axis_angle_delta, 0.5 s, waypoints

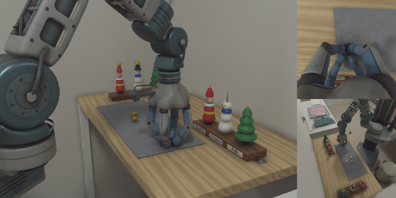R 406 -300 25, 0 0 -100, 100 10 0, 18, tips 0 -18 158, 18 0 158, 0 19 158, -19 0 158. Camera -289 -586 370, 85 43 -30, 44 -90 -2

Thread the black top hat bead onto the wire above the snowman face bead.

position: 0.0 0.0 1.0; gripper: 0.1; thumb: 0.0 0.5 -0.3; index: -0.8 0.0 -0.4; middle: 0.0 -0.7 -0.4; ring: 0.7 0.0 -0.3
